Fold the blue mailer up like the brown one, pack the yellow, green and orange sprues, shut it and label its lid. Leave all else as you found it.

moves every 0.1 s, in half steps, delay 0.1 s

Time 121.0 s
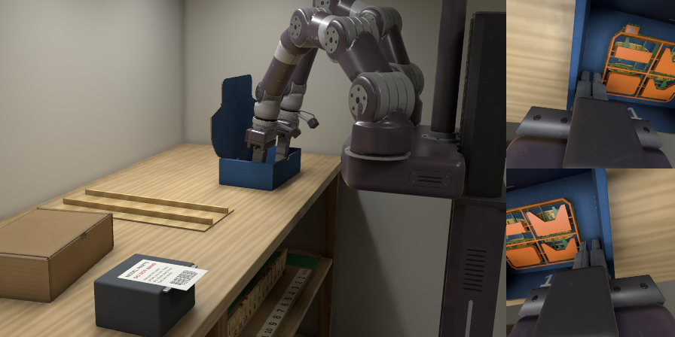C513 R522598703487599504537501593007e554482675 L504599658487599505536500593007e535498607

R501438498e501444498 L501438498e500444500
R501436498e504442497 L501436498e501444498
R501442498e501448498 L502444496e500450500
R501450498e500454500 L501452498e499456502
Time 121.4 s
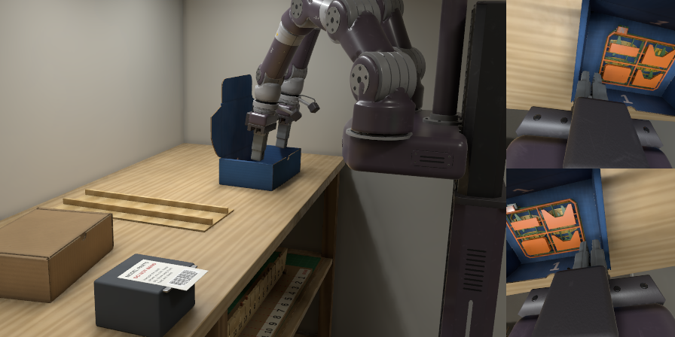C513 R522586703487599505537501593007e555470674 L504587658487599505537500593007e535486607

R501460498e496460503 L501460498e498462504
R502472496e493470505 L501470498e497470505
R502486496
hold
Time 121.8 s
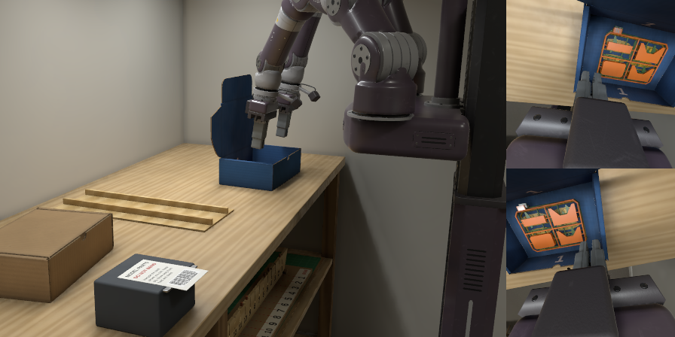C513 R522580703487599505537501593007e554464675 L504581658487599505536500593007e535480607

hold
hold
hold
R494482472502476496505 L486482455498526499506
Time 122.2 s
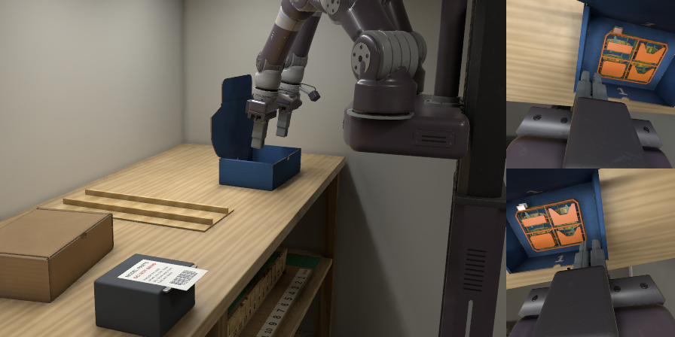C513 R522580702487599505537501593007e554464675 L504581658487599505537500593007e535480607

R484468447503450495510 L470468412495550497511
R478458433503438495500 L464460388496560496500
R480458432503438495506 L463460386495562497505
R481460435503438495500 L464460388495564497500
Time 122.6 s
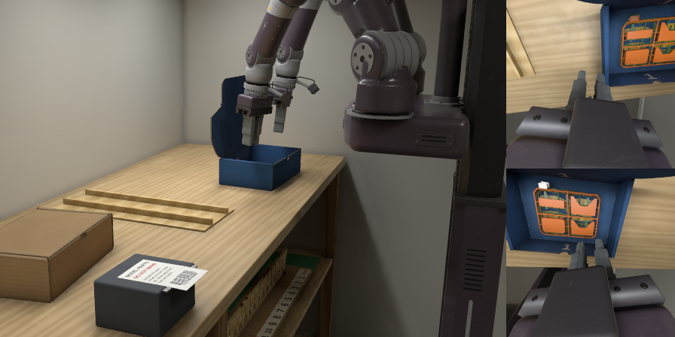C513 R518573691490599502498498600023e553458666 L497574639491599507569502572023e531468595

R482462437502438496505 L465462391493562496506
R479462438500436496500 L465462391493562496500
R480462437501436494506 L464462388493562496505
R479462434503438495500 L462460387493562496500
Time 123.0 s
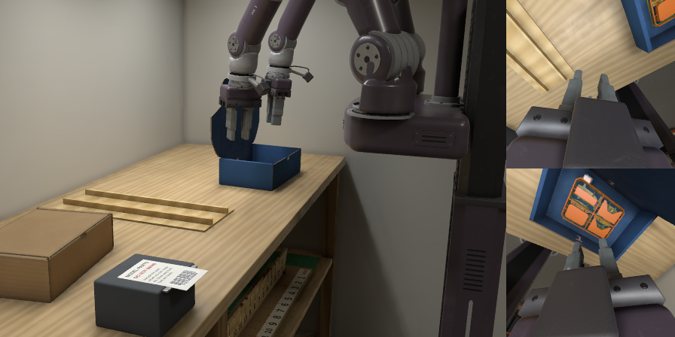C513 R514567680492600500460497591034e554454660 L491568619495600506592502540034e528461584

R478460436503438495505 L462462387492562498506
R480462437501438494500 L464462388494562499500
R482462437501438494506 L464462388493562496505
R482462437500438496500 L462460387493562496500
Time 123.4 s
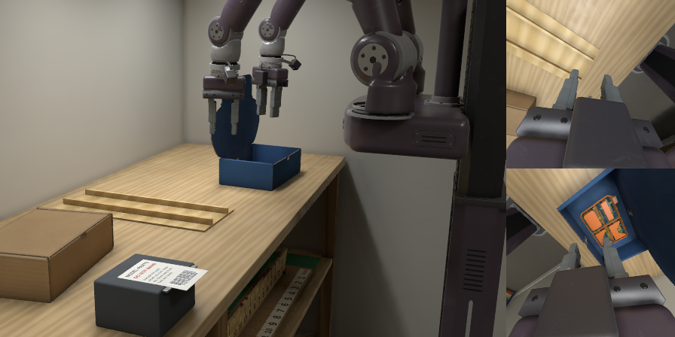C513 R510558665498600500420498560045e555450649 L482559594499600503600502491045e526453568

R482464442500442496500 L465464395494558499500
R487476462501462498500 L478476431496538500500
hold
hold
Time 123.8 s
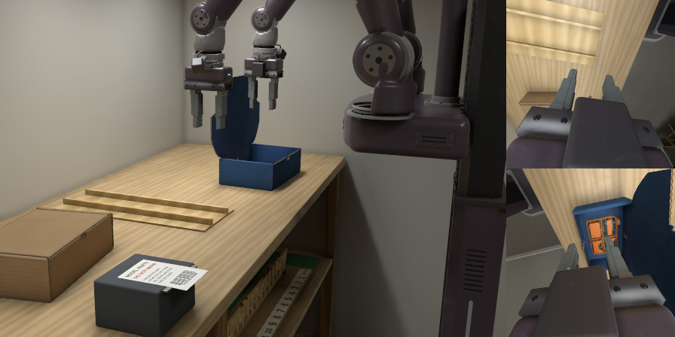C513 R507553656499600501407499536045e555448645 L477554579500600501593500464045e525451561

hold
hold
hold
B500497500
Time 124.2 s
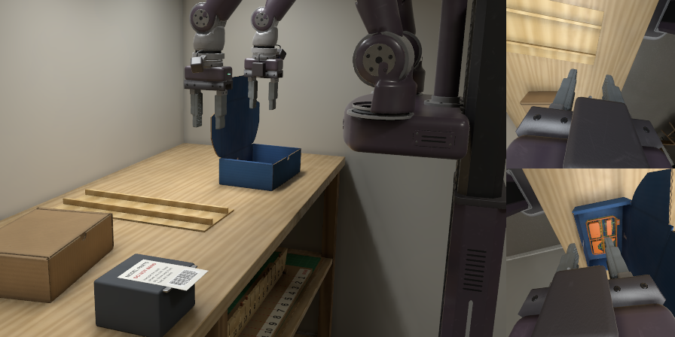C513 R507554657499600500407499536045e555448645 L477554579500600500593500464045e525451561

B500488500
B500475500
B501462500
B501451500
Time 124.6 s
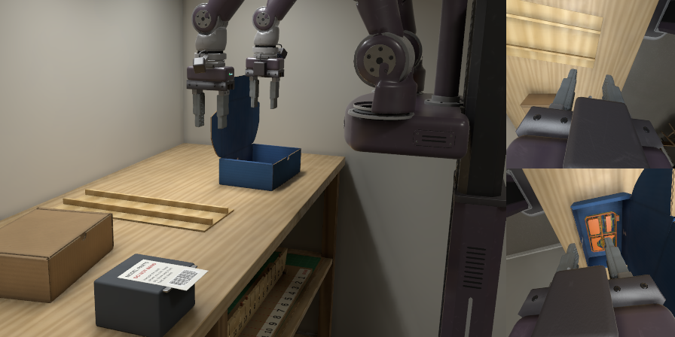C513 R509553665499600501407499536045e558448654 L479554587500600501594500465045e528451570

R504500506 B501443500
L502498501 B501437500
B501434500
B501433500
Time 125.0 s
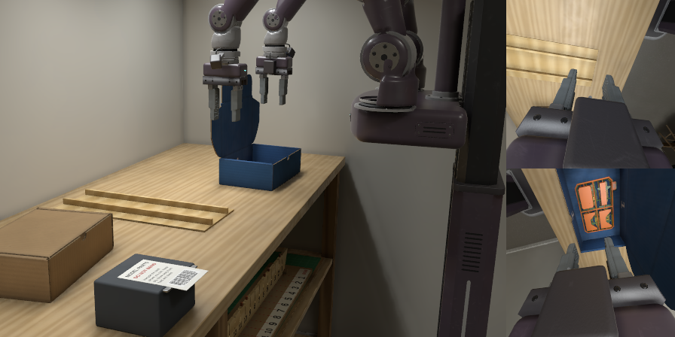C513 R516553690499600500407499536045e565448678 L486554612500600500594500465045e535451594

B501436499
B501442499
B501450500
B500461500
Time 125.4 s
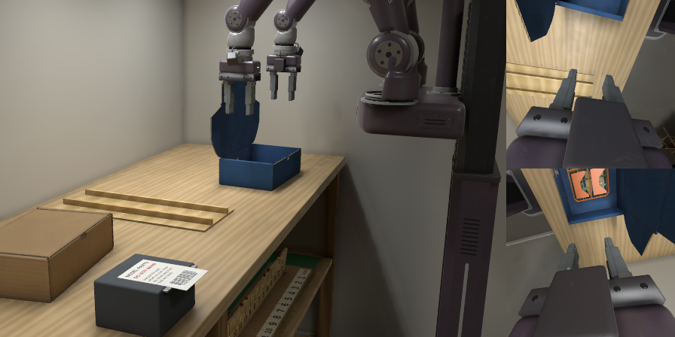C513 R524554714499600500407499536045e572448702 L493554637500600500593500464045e542451618

B500474500
B500487500
hold
hold
